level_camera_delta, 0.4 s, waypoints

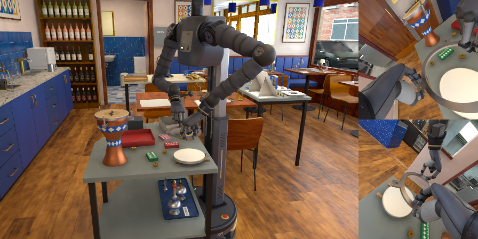R 11 491 1465, 3 99 -15, 23 -15 -96, 10, tips 15 33 124, 24 58 125, 6 58 125, -10 43 56, -22 42 51. L 53 493 1282, -1 100 0, 97 1 23, 19, tips 15 -30 124, 24 -63 125, 7 -63 125, -10 -43 56, -22 -42 51. Base. Camera 666, 0 30 95, 100 0 0

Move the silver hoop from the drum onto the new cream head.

R521526499499493500490t501513496i498492497m499493497r500500500l501499500 L532526502500493500484t501485496i498508498m499506498r500500500l501501501 B500500500
